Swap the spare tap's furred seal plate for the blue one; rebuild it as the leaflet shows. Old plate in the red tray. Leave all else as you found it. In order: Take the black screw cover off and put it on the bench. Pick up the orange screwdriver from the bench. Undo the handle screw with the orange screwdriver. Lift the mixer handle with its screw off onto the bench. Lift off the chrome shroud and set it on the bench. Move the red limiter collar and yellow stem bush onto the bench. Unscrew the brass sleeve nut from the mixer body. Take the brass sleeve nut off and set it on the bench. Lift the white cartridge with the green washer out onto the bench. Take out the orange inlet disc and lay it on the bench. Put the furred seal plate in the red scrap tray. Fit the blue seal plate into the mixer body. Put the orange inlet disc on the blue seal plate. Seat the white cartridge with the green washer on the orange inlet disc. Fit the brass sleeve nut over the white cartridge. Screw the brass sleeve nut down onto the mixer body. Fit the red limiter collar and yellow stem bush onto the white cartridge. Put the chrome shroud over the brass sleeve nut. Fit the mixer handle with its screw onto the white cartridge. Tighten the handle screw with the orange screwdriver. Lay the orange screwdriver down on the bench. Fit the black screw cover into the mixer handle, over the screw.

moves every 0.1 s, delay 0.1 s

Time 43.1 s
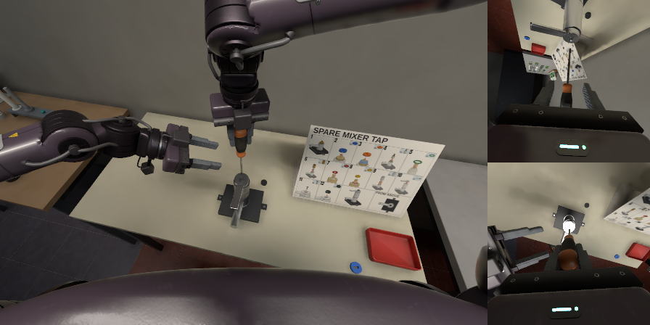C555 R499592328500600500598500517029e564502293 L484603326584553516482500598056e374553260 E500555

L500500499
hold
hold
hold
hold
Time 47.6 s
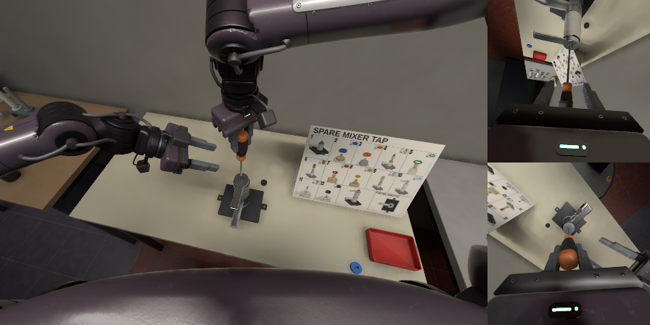C555 R500595328500600499420500440029e566508297 L483604325581557514483500598056e374552261 E500555

R503507501
R502508500
hold
hold
R502501498
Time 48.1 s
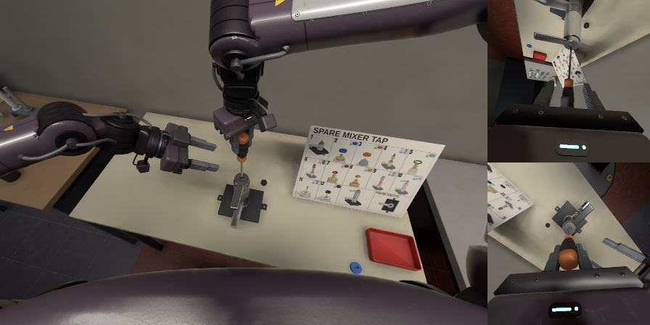C555 R500598329500600500420500440029e566510298 L483604325581557514483500598056e374552261 E500555

R502501498500496500500 L501499499500500501500
R501502498500477500500e495494497 L498498499499500506500
R501502499500456500500 L493498499498500513506
R501502499500445500500 L486501499497504520500
R500502498500443500500e490488492 L481504500497508525500e516479533
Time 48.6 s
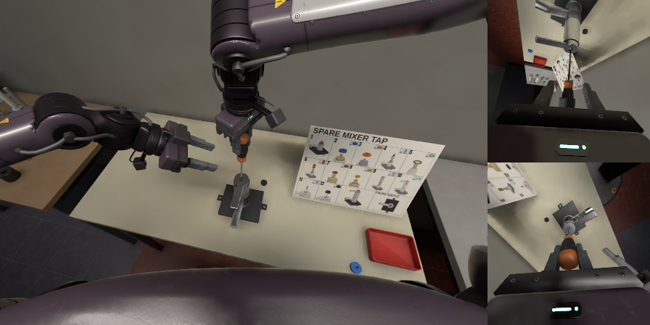C555 R500598329500600500445500417029e566508297 L481604325575565513483500598056e375551263 E500555

R500501499500444500500 L480504500498515527500e520474538
R500501498500444500500 L480505498499521526500e526474539
R500501497501444500500 L480505498501523525500
R500501497501443500500 L480505499503524524500e530470530
R500501497500444500500 L480505499506524524500e533461523
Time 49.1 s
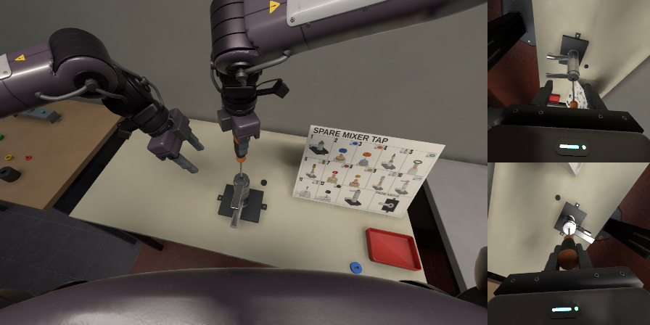C555 R499598329500600500546500411029e561500291 L470606325538592496513499599062e386538281 E500555

R500501497500444500500 L480505501508524523500e533456515
R501501497501443500500 L480505502508526518500e525465507
R501501496501444500500 L480505502506528512500e512481501
R501501497500444500500 L479506502504531506500e501494497
R501501497500443500500e495497496 L479507502501533502500e494500494
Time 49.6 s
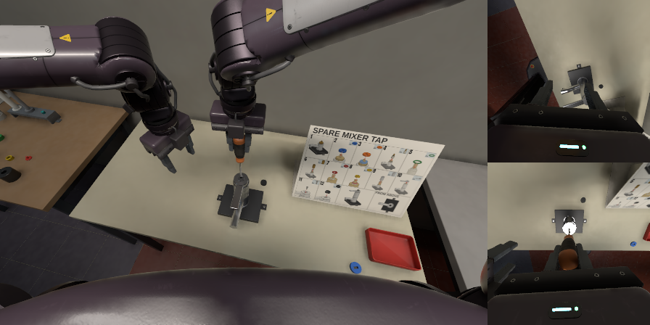C555 R498598329500600501600500498029e555494285 L458609327502600499559500581062e398521287 E500555

R501501497500444500500e499501501 L480508502500533500500e492502494
R502501497500444500500e500502503 L482508502500533500500e492502493
R503501498499444500500e500502503 L482508501500533500500
R503501498499444500500e500502503 L482509501500534500500e491507495
R503501497500444501500e500502502 L483510501501533500500
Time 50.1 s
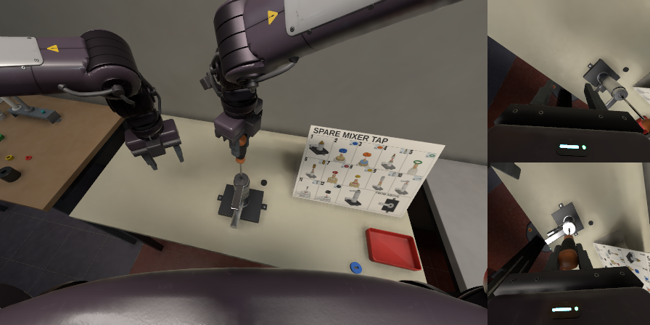C555 R499598328500600500550500587029e555493283 L447614328500600499595500531062e394521282 E500555

R502501497500444500500e500502502 L485511500500531500500
R503501498500444500500e500503504 L489509500500524500500
R503501499499444500500e499502503 L495507500501516500500
R503501499499444500500e499503503 L499504500501509500500
R503501499500448500500e499504504 L501501499500503501500
